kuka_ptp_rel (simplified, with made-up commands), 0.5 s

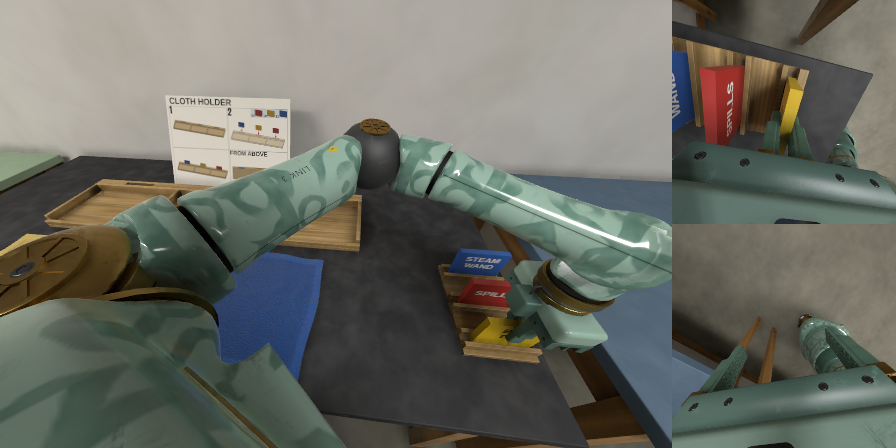R joints 83 116 -59 127 -116 120 -118, 265 -491 178, -1 0 -100, -100 -2 1, 110. L joints 105 4 -98 85 124 -98 59, 479 -46 67, 1 -1 -100, -78 -62 0, 11. Torso joints 258. Base. Head 45 43. Camera 159 58 457, 52 51 -68, 70 -71 0

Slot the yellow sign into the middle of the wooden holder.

R: PTP_REL {A1 0.04, A2 0.05, A3 0.03, A4 0.12, A5 0.01, A6 0.03, A7 0.06}
L: PTP_REL {A1 5.34, A2 2.89, A3 1.35, A4 4.90, A5 5.68, A6 -2.50, A7 2.65}
L: GRIP(0.0)
